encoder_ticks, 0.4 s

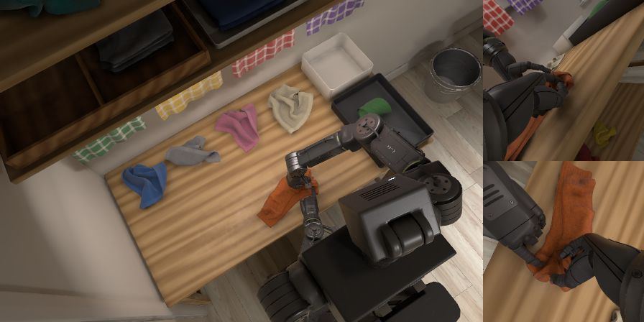R joints 59 16 -115 71 67 -54 -2, 404 -107 841, -20 -61 -77, 24 73 -64, 36, tips 13 16 104, 18 63 106, 3 67 105, -11 63 102, -23 65 92. L joints -9 -1 -47 67 -84 -19 87, 330 -89 798, 33 -17 -93, -82 44 -37, 0, tips 28 -66 80, 25 -92 102, 5 -33 54, -8 -31 50, -18 -31 46. Torso joints 936. Base. Camera 57 228 2288, 36 -11 -93, -51 -85 -10
2725,2233,736,2854,2814,1439,2020,36,13,16,104,18,63,106,3,67,105,-11,63,102,-23,65,92,1950,2038,1518,2807,1090,1831,3039,0,28,-66,80,25,-92,102,5,-33,54,-8,-31,50,-18,-31,46,936,0,0,2048

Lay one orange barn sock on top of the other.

2733,2383,773,3018,2748,1590,2030,36,13,15,104,18,64,106,3,64,105,-11,64,102,-23,65,92,1950,2037,1518,2807,1091,1831,3037,0,28,-66,80,25,-91,103,5,-33,54,-8,-31,49,-18,-31,47,936,0,0,2048
